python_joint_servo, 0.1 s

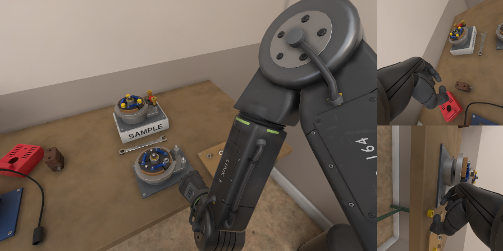R joints 121 -7 -141 142 27 -81 99, 381 -38 25, 58 -39 -71, 56 83 0, 13, tips 14 21 91, 14 58 91, 5 37 63, -8 34 56, -18 33 50. L joints 109 94 -79 109 99 -81 -1, 419 432 246, 0 0 -100, -95 31 0, 4, tips 15 -27 91, 15 -51 91, 6 -36 63, -8 -34 55, -18 -33 50. Torso joints 615. Base. Camera 135 0 490, 73 -2 -68, -3 -100 0
right.servo_j([2.110, -0.117, -2.469, 2.478, 0.476, -1.417, 1.723])
right.gripper.move(0.013)
right.move_thumb(0.014, 0.021, 0.091)
right.move_index(0.014, 0.058, 0.091)
right.move_middle(0.005, 0.037, 0.063)
right.move_ring(-0.008, 0.034, 0.056)
right.move_little(-0.018, 0.033, 0.050)
left.servo_j([1.894, 1.638, -1.381, 1.896, 1.736, -1.412, -0.013])
left.gripper.move(0.004)
left.move_thumb(0.015, -0.027, 0.091)
left.move_index(0.015, -0.051, 0.091)
left.move_middle(0.006, -0.036, 0.063)
left.move_ring(-0.008, -0.034, 0.055)
left.move_little(-0.018, -0.033, 0.050)
torso.move(0.615)
base.move(0.000, 0.000, 0.000)

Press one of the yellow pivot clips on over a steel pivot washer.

right.servo_j([2.102, -0.115, -2.483, 2.468, 0.462, -1.412, 1.724])
right.gripper.move(0.014)
right.move_index(0.014, 0.058, 0.092)
right.move_middle(0.005, 0.037, 0.062)
right.move_little(-0.018, 0.034, 0.049)
left.move_thumb(0.015, -0.028, 0.091)
left.move_middle(0.006, -0.036, 0.062)
left.move_little(-0.017, -0.033, 0.049)
